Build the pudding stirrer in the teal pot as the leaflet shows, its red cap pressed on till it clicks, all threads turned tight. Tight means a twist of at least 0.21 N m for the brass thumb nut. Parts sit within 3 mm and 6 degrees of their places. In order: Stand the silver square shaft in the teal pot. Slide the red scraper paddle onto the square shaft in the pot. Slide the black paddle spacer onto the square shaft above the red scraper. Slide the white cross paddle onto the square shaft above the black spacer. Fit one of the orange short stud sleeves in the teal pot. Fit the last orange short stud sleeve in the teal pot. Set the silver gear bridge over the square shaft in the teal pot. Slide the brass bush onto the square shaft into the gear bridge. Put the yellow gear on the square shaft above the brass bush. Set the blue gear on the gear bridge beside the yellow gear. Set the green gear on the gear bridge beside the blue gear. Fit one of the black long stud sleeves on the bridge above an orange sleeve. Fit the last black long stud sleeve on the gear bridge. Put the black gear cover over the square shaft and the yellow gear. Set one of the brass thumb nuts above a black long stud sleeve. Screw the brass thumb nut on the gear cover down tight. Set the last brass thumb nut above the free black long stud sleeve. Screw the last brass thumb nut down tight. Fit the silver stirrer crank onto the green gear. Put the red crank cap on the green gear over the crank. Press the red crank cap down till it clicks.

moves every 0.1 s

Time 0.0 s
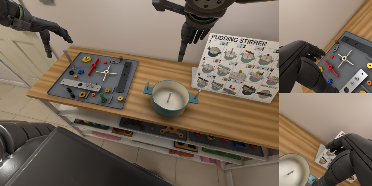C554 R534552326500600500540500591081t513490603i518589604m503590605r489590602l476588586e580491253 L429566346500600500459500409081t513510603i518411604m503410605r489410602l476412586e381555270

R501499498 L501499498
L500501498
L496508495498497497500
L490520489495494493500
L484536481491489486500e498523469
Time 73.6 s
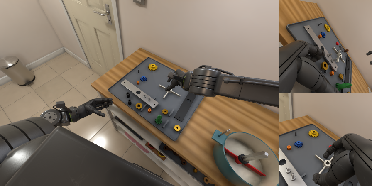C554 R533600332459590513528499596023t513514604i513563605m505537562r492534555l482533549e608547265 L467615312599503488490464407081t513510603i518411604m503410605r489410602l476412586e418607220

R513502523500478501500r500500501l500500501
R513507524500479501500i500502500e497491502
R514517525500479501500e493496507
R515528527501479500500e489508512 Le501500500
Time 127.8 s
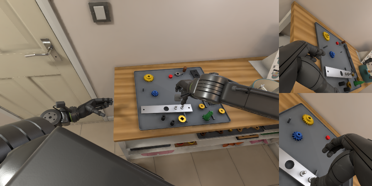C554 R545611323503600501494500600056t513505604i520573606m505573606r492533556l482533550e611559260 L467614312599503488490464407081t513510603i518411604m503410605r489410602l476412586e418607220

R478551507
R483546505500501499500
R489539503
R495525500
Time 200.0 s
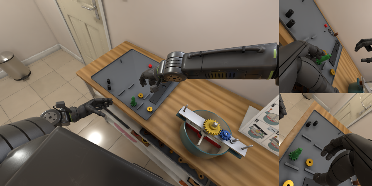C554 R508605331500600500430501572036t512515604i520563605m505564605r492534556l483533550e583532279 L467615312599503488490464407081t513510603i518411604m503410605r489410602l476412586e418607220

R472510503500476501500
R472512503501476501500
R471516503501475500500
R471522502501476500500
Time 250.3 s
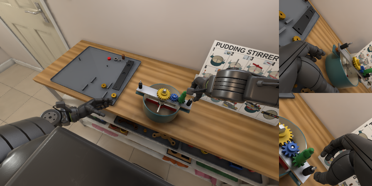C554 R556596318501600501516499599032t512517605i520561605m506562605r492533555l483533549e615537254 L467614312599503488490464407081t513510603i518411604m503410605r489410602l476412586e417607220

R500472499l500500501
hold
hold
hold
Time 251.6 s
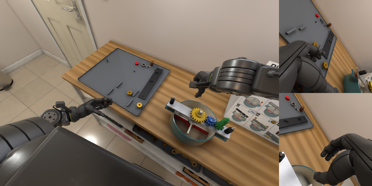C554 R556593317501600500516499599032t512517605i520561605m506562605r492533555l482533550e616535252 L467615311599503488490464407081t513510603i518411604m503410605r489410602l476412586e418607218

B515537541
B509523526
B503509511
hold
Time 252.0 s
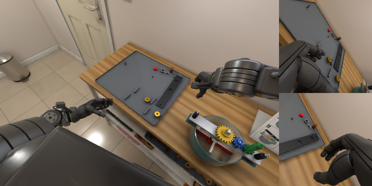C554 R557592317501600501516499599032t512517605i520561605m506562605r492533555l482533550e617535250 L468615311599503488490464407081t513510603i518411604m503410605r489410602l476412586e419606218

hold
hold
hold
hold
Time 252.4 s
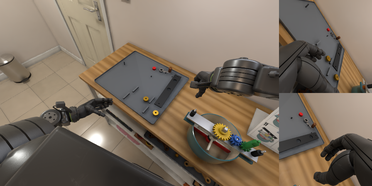C554 R556593318501600501516499599032t512517605i520561605m506562605r492533555l482533550e615535253 L467615312599503488490464407081t513510603i518411604m503410605r489410602l476412586e417607220

hold
hold
hold
hold
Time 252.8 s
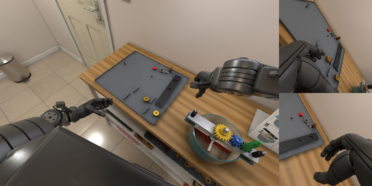C554 R556592318501600501516499599032t512517605i520561605m506562605r492533555l482533550e615535253 L467614312599503488490464407081t513510603i518411604m503410605r489410602l476412586e417607220

hold
R498499505500492500500t500499500i500501500m500501500
R496499511500485500500t500494500i500507500m500506500
R495499517500479499500t500488500i500512500m500512500
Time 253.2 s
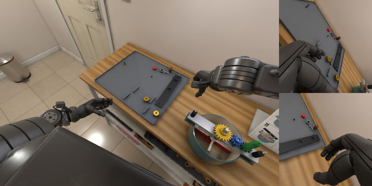C554 R556592319501600501509499600036t512515605i520564605m506564605r492533555l482533550e616535253 L467614312599503488490464407081t513510603i518411604m503410605r489410602l476412586e417607220

R494499520500477499500
R493500522500477499500
R493500524500477500500
R493504525501477500500e492503512
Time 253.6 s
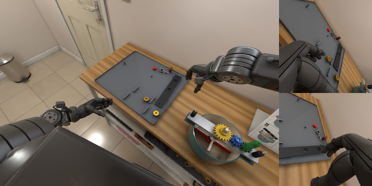C554 R553593328502600500478500598056t512505605i520573605m506574605r492533555l482533550e613537256 L467614312599503488490464407081t513510603i518411604m503410605r489410602l476412586e417607220

R492508526501477500500
R492518527501477500500
R492527528501478500500
R492537529501478500500
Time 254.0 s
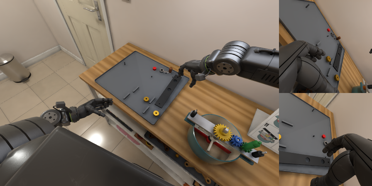C554 R551598337502600501455500589056t512505605i520573605m506574605r492533555l482533550e610540261 L467615312599503488490464407081t513510603i518411604m503410605r489410602l476412586e417607220

R492543530501477499500
R491545530501477499500
R491545530501477499500
R490544531501477499500
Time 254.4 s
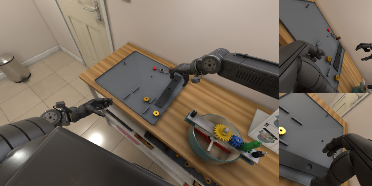C554 R548613348502600501433500574056t512505605i520573605m506574605r492533555l482533550e602553269 L467615312599503488490464407081t513510603i518411604m503410605r489410602l476412586e417607220

R491544530501478499500
R492544522501483500500
R495541513501490500500
R498528505501495500500
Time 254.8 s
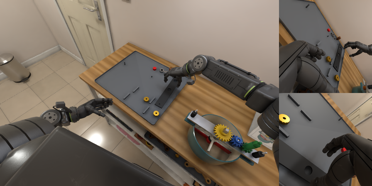C554 R545628356502600502418500558056t512505605i520573605m506574605r492533555l482533550e589567276 L467615311599503488490464407081t513510603i518411604m503410605r489410602l476412586e418607219

hold
hold
R500500498
hold
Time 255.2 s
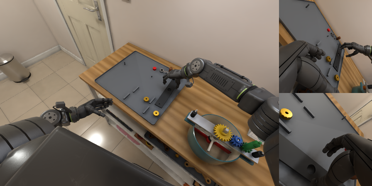C554 R545631357502600503417500556056t512505605i520573605m506574605r492533555l482533550e587570277 L467615311599503488490464407081t513510603i518411604m503410605r489410602l476412586e418607219

R500501499
R501506499499500500500
R502512499
R501518498499500500500
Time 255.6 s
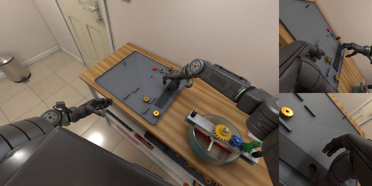C554 R545633357502600502417500556056t512505605i520573605m506574605r492533555l482533550e586571277 L467615311599503488490464407081t513510603i518411604m503410605r489410602l476412586e418607219

R501522498e490510503
R500521499
R500517499
R500511499
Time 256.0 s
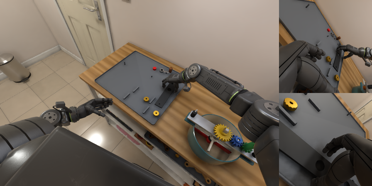C554 R545641357502600501417501556056t512505605i520573605m506574605r492533555l482533550e583574277 L467614311599503488490464407081t513510603i518411604m503410605r489410602l476412586e418607219

R501506498
hold
hold
hold
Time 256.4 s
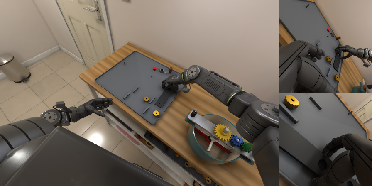C554 R545642357502600502417500556057t512505605i519574605m506574605r492533555l482533550e582575277 L467614312599503488490464407081t513510603i518411604m503410605r489410602l476412586e418607220

Rt500504500i500495500m500495500
hold
Rt500504500m500495500
R501501499t500504500i500495500m500495500
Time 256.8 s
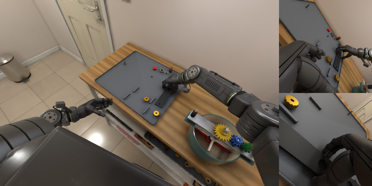C554 R545642357502600502417500556048t513509605i520571605m506568605r492533555l482533550e582575277 L467614312599503488490464407081t513510603i518411604m503410605r489410602l476412586e418607220

Rt500504500i500495500m500495500
Rt500504500i500495500m500495500
Rt500504500i500495500m500495500
Rt500499500i500495500m500501500
Ri500495500
Ri500495500
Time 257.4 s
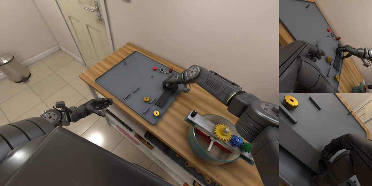C554 R545642357502600502417500556044t512509605i520566605m506566605r492533555l482533550e582575277 L467614312599503488490464407081t513510603i518411604m503410605r489410602l476412586e418607220

hold
Ri500495500
Ri500495500
Ri500495500
Rt500505500i500498500m500498500
Rt501516498i499493499m499493499r500501498l500500498
Rt502526495i499488498m499488497r500500497
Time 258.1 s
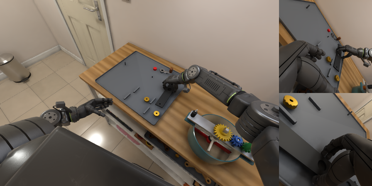C554 R545642357501600502417500556041t512511605i520564605m505565605r492534555l482533550e582575277 L467614312599503488490464407081t513510603i518411604m503410605r489410602l476412586e418607220

Rt502527494i499486497m499488497l501500498
Rt502528493i498483496m500486496r500500498l501500498
Rr500500498
R501495498r500500498l500500498
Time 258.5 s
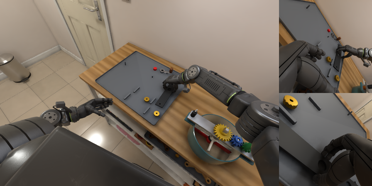C554 R545642357502600502417500556039t512512605i520563605m505563605r492534551l483533547e582575277 L467614312599503488490464407081t513510603i518411604m503410605r489410602l476412586e418607220

R501484498r500500498l500500498
R499468496499503499500
R496453491500508500500i499488497r499500498l500500498
R493446485500514500500e533456494
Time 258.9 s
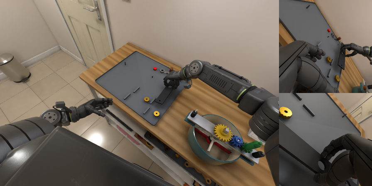C554 R544631356503600502421501561035t511514604i519561605m506563605r492533549l482533545e587569276 L467614311599503488490464407081t513510603i518411604m503410605r489410602l476412586e417607219

R491446480500519500500
R490449478499522501500t504526493m499486495r500501499l500501499
R490452478499524501500
R491453480499524501500
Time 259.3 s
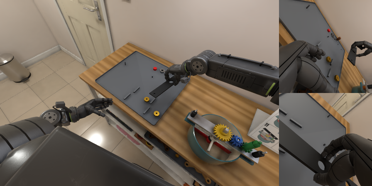C554 R541614349503600501439501579035t512515604i519561605m505563606r492534548l482534543e597552274 L467614311599503488490464407081t513510603i518411604m503410605r489410602l476412586e417607220

R491455481500524501500
R491458482500524501500
R491462482500524501500t503525493i500487497r500501499l500501499e500467495
R492467483500524501500e496469497
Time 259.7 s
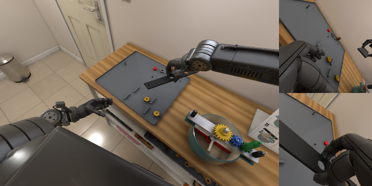C554 R538600343502600500464500593035t512515604i519561605m505563606r492535547l482535543e599538271 L467614312599503488490464407081t513510603i518411604m503410605r489410602l476412586e417607220

R492473483500524501500e495475498
R492480483500524501500e493481500
R492486483500524501500
R492492484500524501500
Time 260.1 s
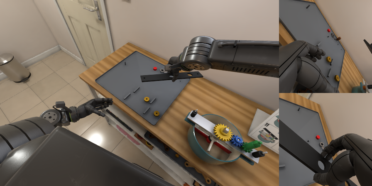C554 R535593337501600500496500600035t512515604i519561605m505563606r492535547l482535543e596530271 L467614312599503488490464407081t513510603i518411604m503410605r489410602l476412586e417607220

R492496484500524501500
R492499484500524500500
R492499484500524500500e483491509
R493499485500524500500e477482508
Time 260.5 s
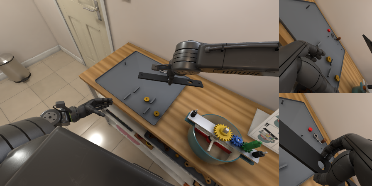C554 R533593333500600500521500598035t512515604i519561605m505563606r492535547l482535543e593529273 L467614312599503488490464407081t513510603i518411604m503410605r489410602l476412586e417607220

R493499485500524500500e471473507
R494500487500520500500e474474504
Re483483502
R499499496
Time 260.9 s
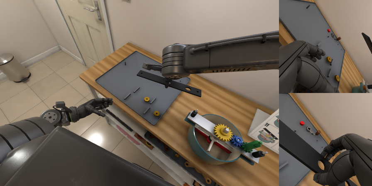C554 R531593329500600500541500591035t512515604i519561605m505563606r492535547l482535543e585521275 L467614312599503488490464407081t513510603i518411604m503410605r489410602l476412586e418607220

R501499498
hold
hold
hold
B500499499
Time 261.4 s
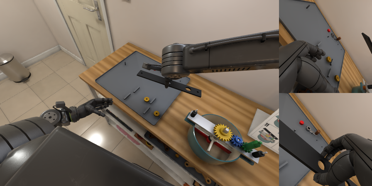C554 R531593329500600500541500591035t512515604i519561605m505563606r492535547l482535543e584520275 L467614312599503488490464407081t513510603i518411604m503410605r489410602l476412586e417607220

B496492491
B489480476
B482466459
B476456447
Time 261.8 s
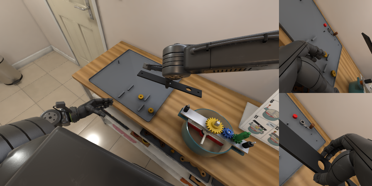C554 R532593328501600500541500591035t512515604i519561605m505563606r492535547l482535543e590520268 L468614310599503488490464407081t513510603i518411604m503410605r489410602l476412586e422606217

B473450441
B473451441
B477457448
B483467460
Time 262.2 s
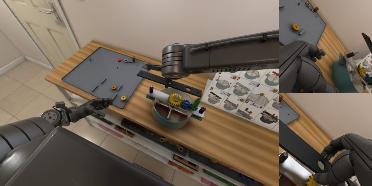C554 R530592329500600500541500591035t512515604i519561605m505563606r492535547l482535543e582520276 L466614312599504488490464407081t513510603i518411604m503410605r489410602l476412586e416607221

B490480477
hold
hold
hold
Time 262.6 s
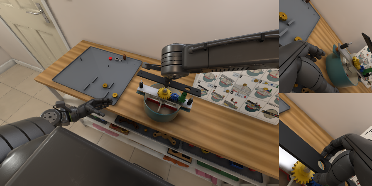C554 R530593330500600500541500591035t512515604i519561605m505563606r492535547l482535543e583520276 L466614312599503488490464407081t513510603i518411604m503410605r489410602l476412586e417607220

hold
hold
hold
hold
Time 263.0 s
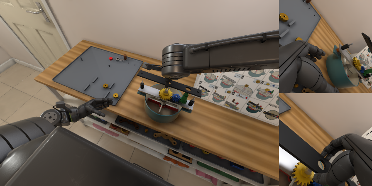C554 R531593329500600500541500591035t512515604i519561605m505563606r492535547l482535543e584520275 L467614312599503488490464407081t513510603i518411604m503410605r489410602l476412586e417607220

hold
hold
hold
Rm499485494r500501500
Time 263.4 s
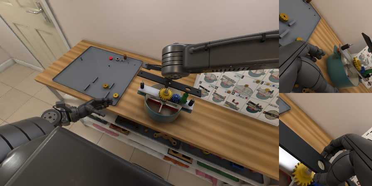C554 R531593329500600500541500591035t512515604i519561605m505563606r492535547l482535543e584520275 L467614312599503488490464407081t513510603i518411604m503410605r489410602l476412586e418607219

hold
R501499498501500500500
R500500498505500498500e493492500
R501501498511500495500e485485500
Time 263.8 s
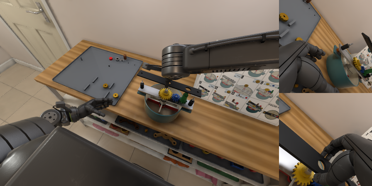C554 R531593329501600503541497591035t512515604i519561605m505563606r492536547l482535542e582518275 L467614312599503488490464407081t513510603i518411604m503410605r489410602l476412586e417607220

R501504497515501492500
R502508497516501492500e477489504
R502512497513501493500e477494506
R502514498509500495500e479497506
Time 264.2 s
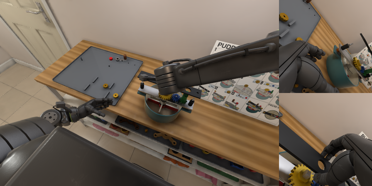C554 R532595329510598519541479589035t512515604i519561605m505563606r492536547l482535542e576515276 L467615312599503488490464407081t513510603i518411604m503410605r489410602l476412586e418607220

R501511498505500497500e486500504
Re493501502
R500501498501500500500
hold
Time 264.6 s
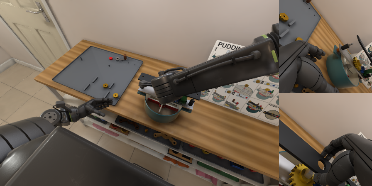C554 R532598329512597523540474588035t512515604i519561605m505563606r492536547l482535542e573515277 L467614312599503488490464407081t513510603i518411604m503410605r489410602l476412586e418607220

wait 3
R501500498
R502499498
hold
hold
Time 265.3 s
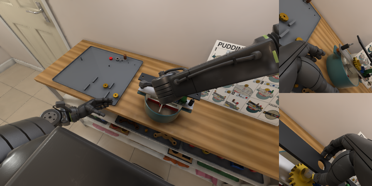C554 R532598329512597523540474588035t512515604i519561605m505563605r492536547l482535542e573515277 L467614312599503488490464407081t513510603i518411604m503410605r489410602l476412586e417607220

hold
R499500499500501499500
R498501499e499506504
R498502499500501499500e499507504
R499503499e501507503
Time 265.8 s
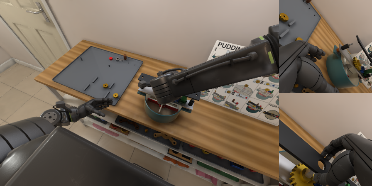C554 R531599329513596523541474588035t512515604i519561605m505563606r492536547l482535542e573517278 L467614312599503488490464407081t513510603i518411604m503410605r489410602l476412586e418607220

R500503499e502507503
R501503499e504509503
R501503498e503509503
hold
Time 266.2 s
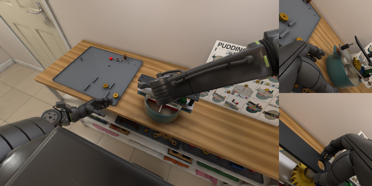C554 R531600329513596523541474587035t512515604i519561605m505563606r492536547l482535542e574519279 L467615312599503488490464407081t513510603i518411604m503410605r489410602l476412586e418607220

hold
R500500499
hold
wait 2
R501502498
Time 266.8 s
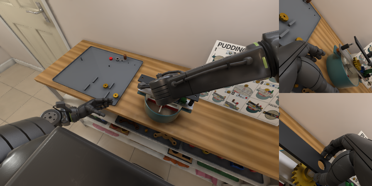C554 R531601329513596523541474587035t512515604i519561605m505563605r492536547l482535542e574520279 L467614312599503488490464407081t513510603i518411604m503410605r489410602l476412586e418607220

R501504498500500499500
R501504498
R501503499
hold
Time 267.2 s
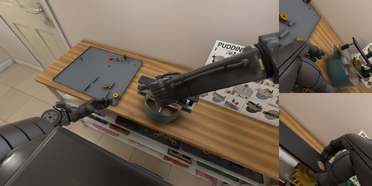C554 R532602329514596523541473587035t512515604i519561605m505563606r492536547l482535542e574521279 L467614312599503488490464407081t513510603i518411604m503410605r489410602l476412586e418607220

R500501498
hold
R500501498
hold
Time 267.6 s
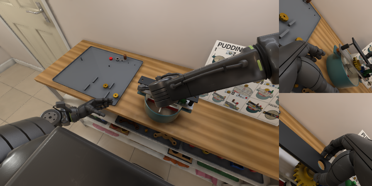C554 R531603329514596523540473587035t512515604i519561605m505563606r492536547l482535542e574521280 L467614312599503488490464407081t513510603i518411604m503410605r489410602l476412586e418607220

R501501499
hold
R500501499e504506501
R500501498e504507501
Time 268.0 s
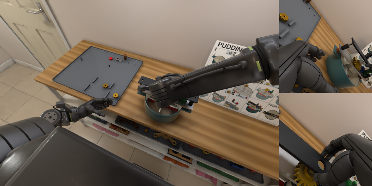C554 R531603329514596523540473587035t512515604i519561605m505563605r492536547l482535542e574522280 L467614312599503488490464407081t513510603i518411604m503410605r489410602l476412586e418607220

R500502498
R501502498
R501502499
R501502499
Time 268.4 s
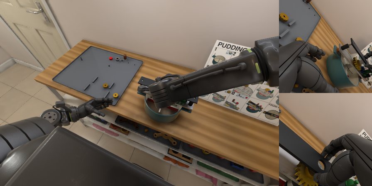C554 R531604329514596523541473587035t512515604i519561605m505563606r492536547l482535542e574524280 L467614312599503488490464407081t513510603i518411604m503410605r489410602l476412586e417607220

R501502499t502525494m500484493
hold
hold
hold
